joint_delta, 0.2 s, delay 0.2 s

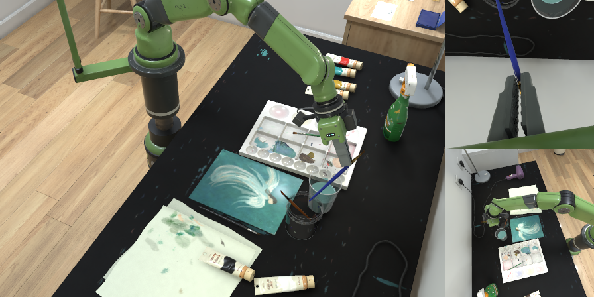R joints -26 55 54 -11 48 -43, 598 297 234, 44 23 -86, -77 59 -24, 6. Camera 1172 -201 1052, -64 22 -73, 33 94 0

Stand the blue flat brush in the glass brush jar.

R510500559536427500494
